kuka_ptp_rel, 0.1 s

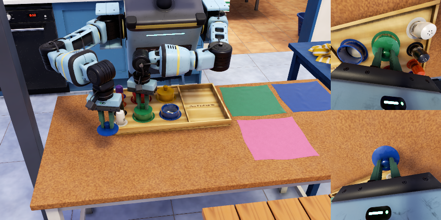R joints 118 42 -80 85 -93 98 -123, 583 -272 129, 1 0 -100, -26 -97 0, 21. L joints 115 -7 -88 87 85 -92 69, 405 -130 76, 1 0 -100, -43 -90 0, 21. Torso joints 370. Base. Camera 1544 -205 838, -81 12 -57, 15 99 0

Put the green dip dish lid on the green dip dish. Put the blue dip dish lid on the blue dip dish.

R: GRIP(14.5)
L: PTP_REL {A1 -0.02, A2 0.03, A3 0.01, A4 0.10, A5 -0.03, A6 0.03, A7 0.09}
L: GRIP(44.1)
